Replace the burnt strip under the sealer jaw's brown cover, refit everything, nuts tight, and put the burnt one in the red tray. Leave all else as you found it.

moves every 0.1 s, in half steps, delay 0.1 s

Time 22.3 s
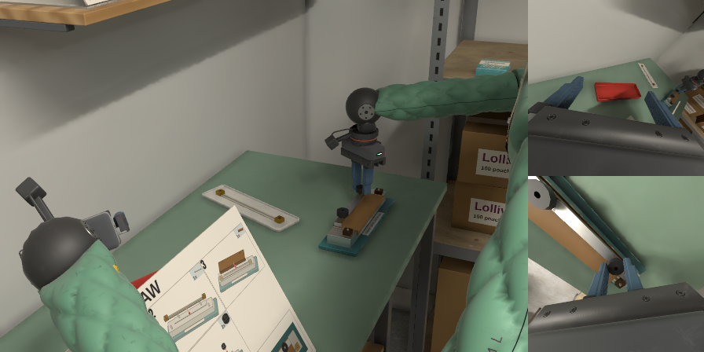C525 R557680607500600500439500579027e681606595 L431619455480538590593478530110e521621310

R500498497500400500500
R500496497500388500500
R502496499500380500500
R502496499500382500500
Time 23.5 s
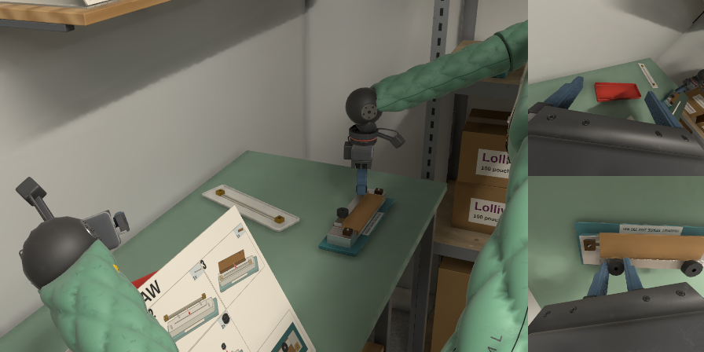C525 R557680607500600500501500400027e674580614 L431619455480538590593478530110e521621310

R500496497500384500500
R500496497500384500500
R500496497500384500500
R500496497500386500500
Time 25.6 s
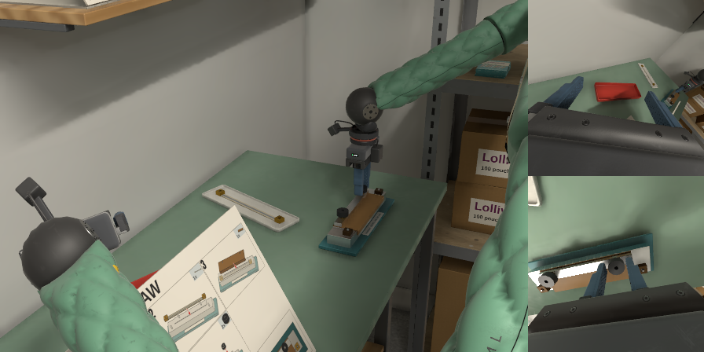C525 R557680607500600500558500581035e670570619 L431619455480538590593478530110e521621310

R502498496500608500500
R500498497500612500500
R500498497500614500500
R500496497500614500500
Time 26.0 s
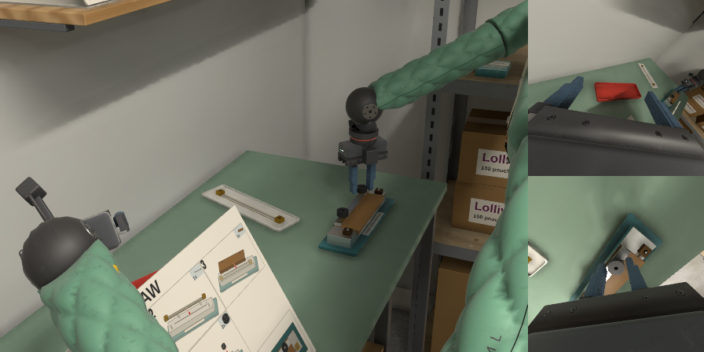C525 R557680607500600500598500518035e671572618 L431619455480538590593478530110e521621310

R500496497500614500500
R502496499502614499500
R503498498502616499500
R500496497500614500500
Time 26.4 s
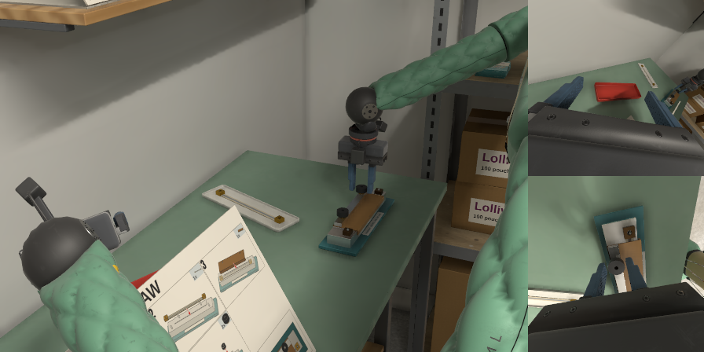C525 R557680607500600500580500440035e673575616 L431619455480538590593478530110e521621310

R500498497500616500500
R502496499500614500500
R503498498500616500500
R502496499500618500500
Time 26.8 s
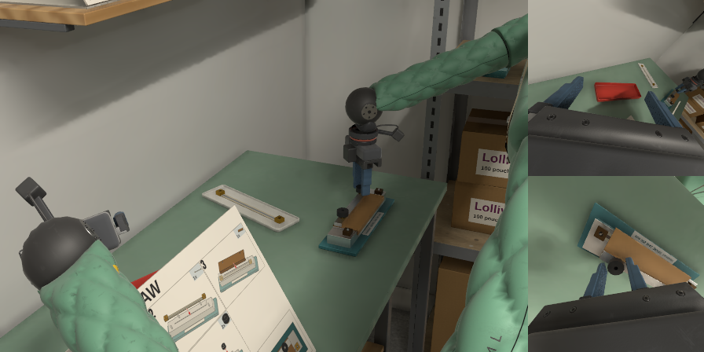C525 R557680607500600500509500400035e675580614 L431619455480538590593478530110e521621310

R500496497500618500500
R500496497500622500500
R500498497500622500500
R500498497500620500500
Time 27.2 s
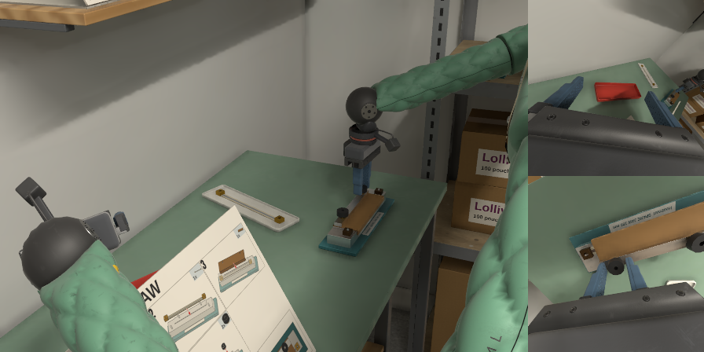C525 R557680607500600500430500428035e677586610 L431619455480538590593478530110e521621310

R500498497500620500500e501542476
R502496499502620499500
R502496499502618499500
R502498499500620500500
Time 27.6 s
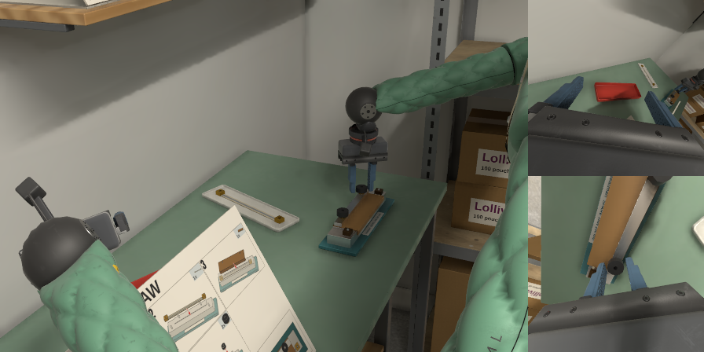C525 R557680607500600500400500506035e679594605 L431619455480538590593478530110e521621310

R500496497500622500500
R500496497500604500500
R500498497502578499500
R502498499502544499488
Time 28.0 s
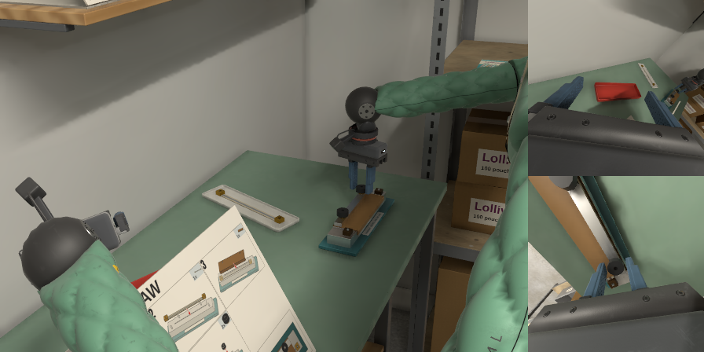C525 R556680607500600499435501576035e681605596 L431619455480538590593478530110e521621310

R502498499503520500500
hold
R502498499500500500500
hold
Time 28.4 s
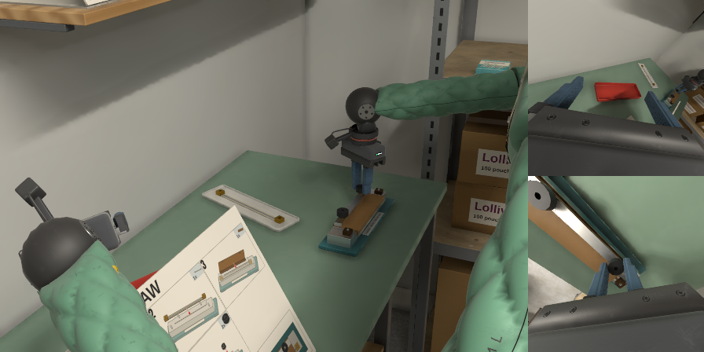C525 R557680607500600500446500584027e681606595 L431619455480538590593478530110e521621310

R502498499500500500495
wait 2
R502498499500466500500
R502496499500430500500e487462535
R502496499500400500500
R502496499500388500500
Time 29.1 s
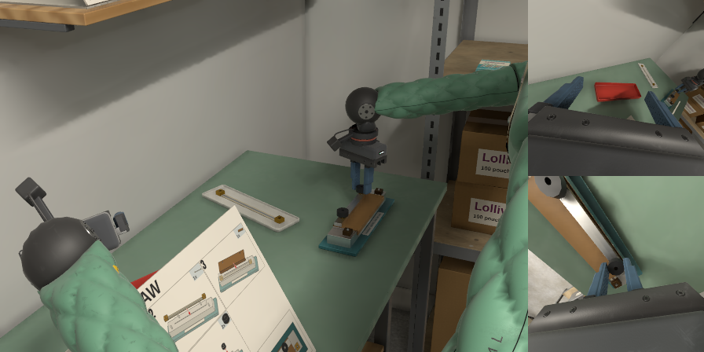C525 R557680607500600500422500563027e680599601 L431619455480538590593478530110e521621310

R502496499501380502500
R502496499501382502500
R502496499501380502500
R500496500500378500500
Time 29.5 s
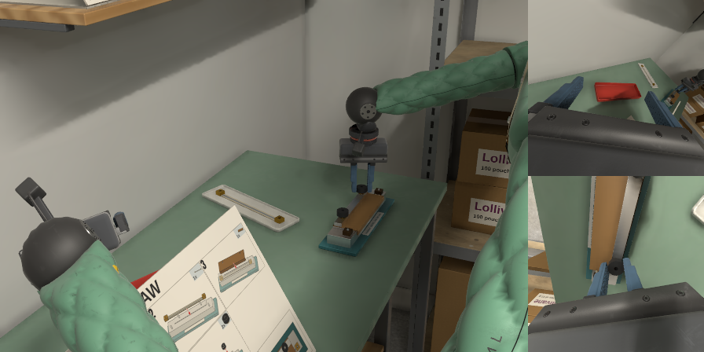C525 R557680607500600500401500484027e678589608 L431619455480538590593478530110e521621310

R500496500500378500500
R500496500501378502500
R500496500501380502500
R500496500501376502500
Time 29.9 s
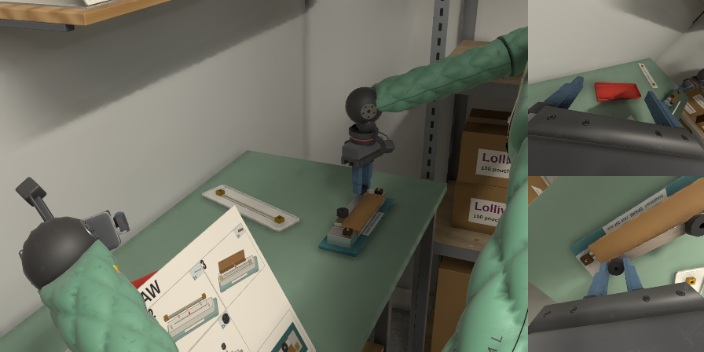C525 R557680607500600499449500414027e675582613 L431619455480538590593478530110e521621310

R499496498501380502500
R499496498501384502500
R499496498501386502500
R499496498501386502500
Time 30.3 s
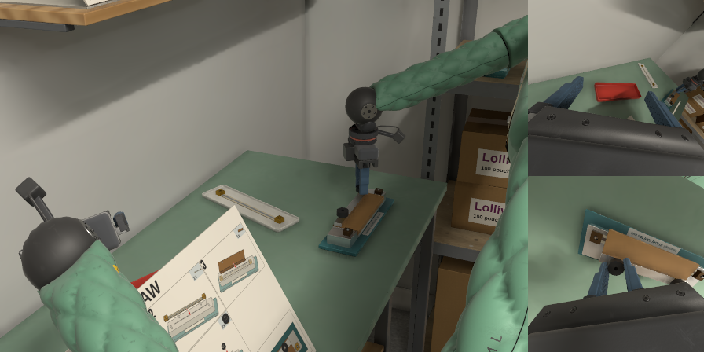C525 R557680607500600500530500405027e673577615 L431619455480538590593478530110e521621310

R500496497501384502500
R500496497501384502500
R500496497500384500500
R500496497500386500500
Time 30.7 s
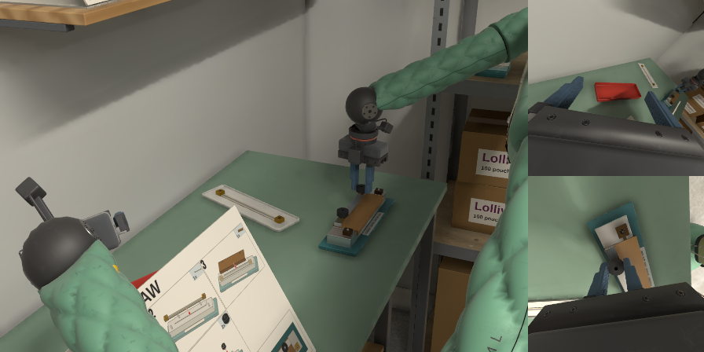C525 R557680607500600500591500458027e672574618 L431619455480538590593478530110e521621310

R500496497501386502500
R500496497501386502500
R500496497500384500500
R500496497500386500500
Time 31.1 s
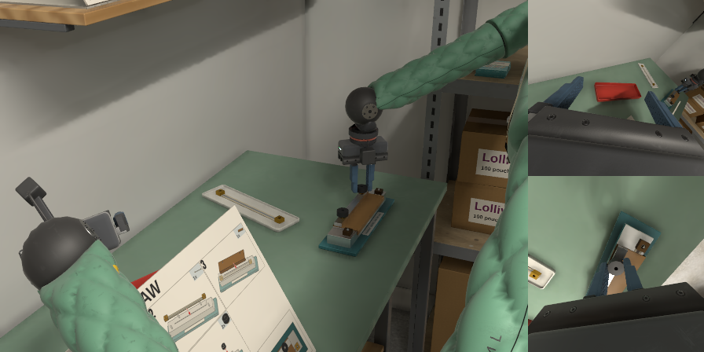C525 R557680607500600500593500538027e670571619 L431619455480538590593478530110e521621310

R500496497498396501500
R500496497498424501500
R502496499500450500510
R502496499500478500508
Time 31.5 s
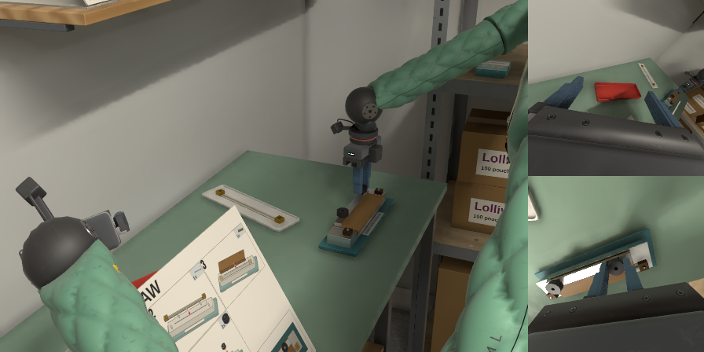C525 R557680607500600500551500586027e669569620 L431619455480538590593478530110e521621310

hold
hold
hold
hold
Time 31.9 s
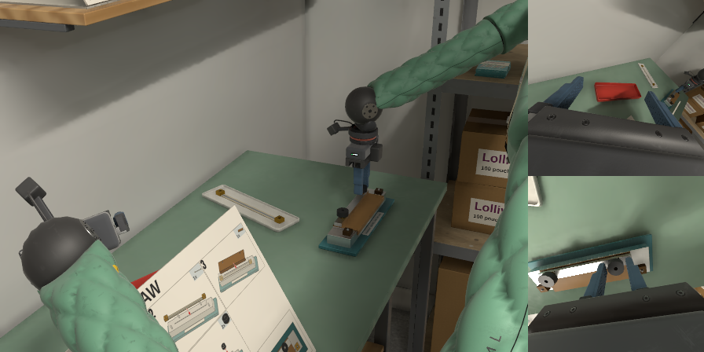C525 R557680607500600500546500589035e669569620 L431619455480538590593478530110e521621310

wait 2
R500496497500532500500
R500496497500568500500
R500496497501596502500
R500498497501606502500
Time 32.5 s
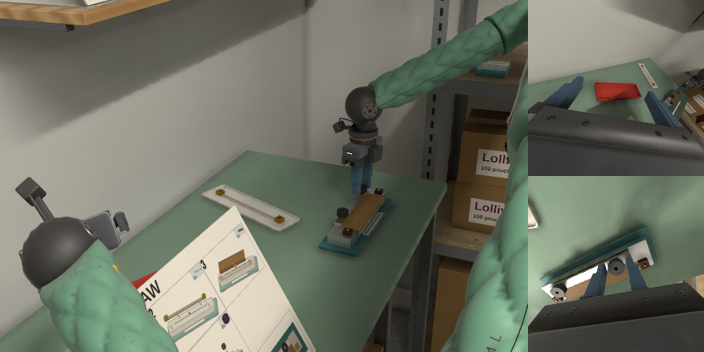C525 R556680607500600500578500563035e670570619 L431619455480538590593478530110e521621310

R502498496500612500500
R500496497500614500500
R500496497500614500500
R500498497500614500500
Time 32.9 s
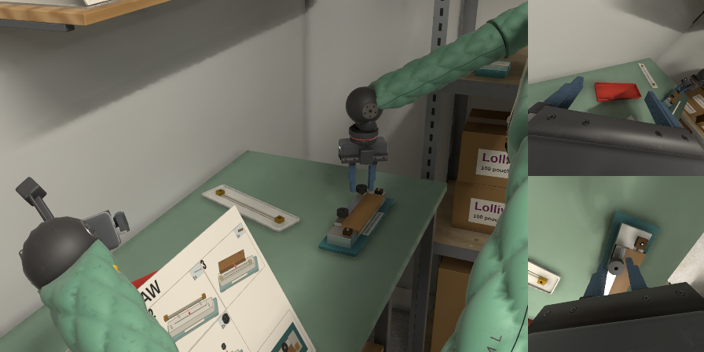C525 R556680607500600500599500487035e672573618 L431619455480538590593478530110e521621310

R502498499500616500500
R502496499500614500500
R502496499500616500500
R502496496500614500500
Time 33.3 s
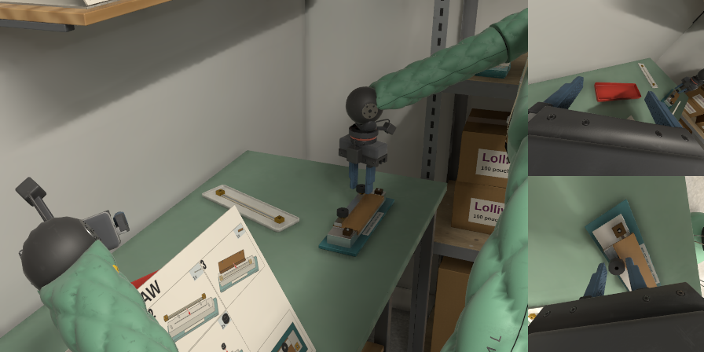C525 R557680607500600500557500418035e673576616 L431619455480538590593478530110e521621310

R500496497500614500500
R500498497500616500500
R500498497500618500500
R502496499500620500500
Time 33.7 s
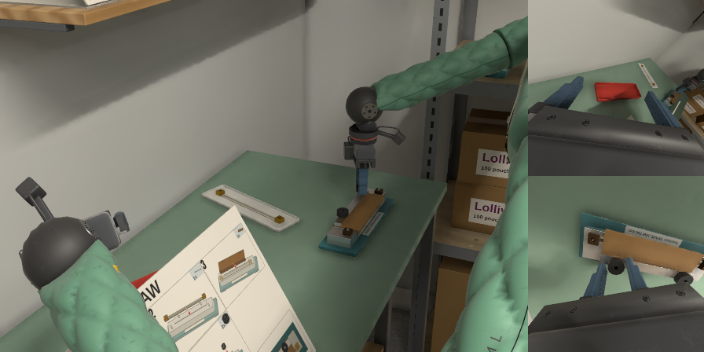C525 R556680607500600500478500403035e675581613 L431619455480538590593478530110e521621310

R503496498500620500500
R500496497500620500500e502534483
R500498497500622500500
R500498497500620500500
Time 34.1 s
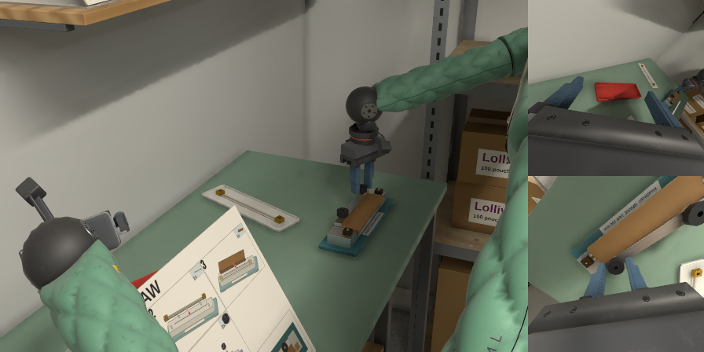C525 R556680607500600500411500454035e677586610 L431619455480538590593478530110e521622310

R502498496500620500500
R503496498500620500500
R502496499500622500500
R500496497500622500500
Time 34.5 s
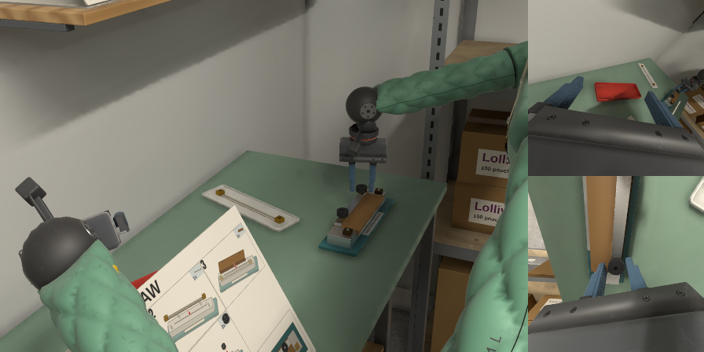C525 R557680607500600500408500538035e680596603 L431619455480538590593478530110e521621310

R500498497500604500500
R502498499502578499500
R502498499502546499488
hold
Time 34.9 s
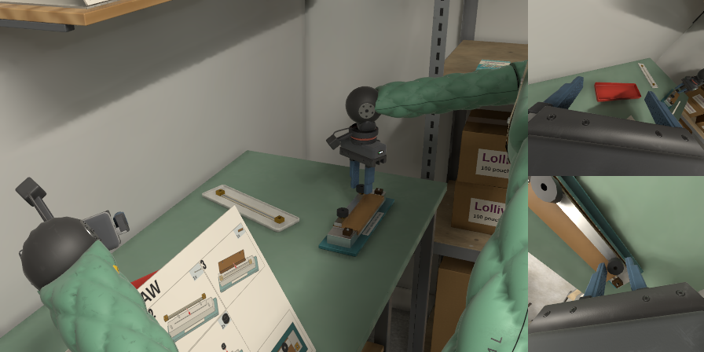C525 R557680607500600500444500583035e681605596 L431619455480538590593478530110e521622310

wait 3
R502496499501500502495
hold
hold
R502496499500466500500
